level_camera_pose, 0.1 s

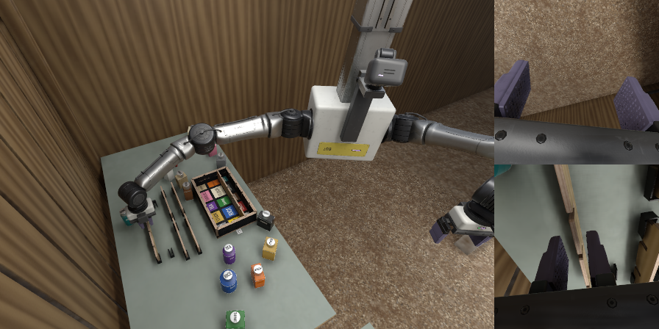R -402 880 574, 0 100 0, 89 0 46, 24. L 569 627 363, 0 100 0, -100 0 8, 94. Camera 961, 0 70 72, 100 0 0
R399720394500600500589500546024 L642657341500600500400500508094

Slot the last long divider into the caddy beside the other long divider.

R399721393500600500588500547024
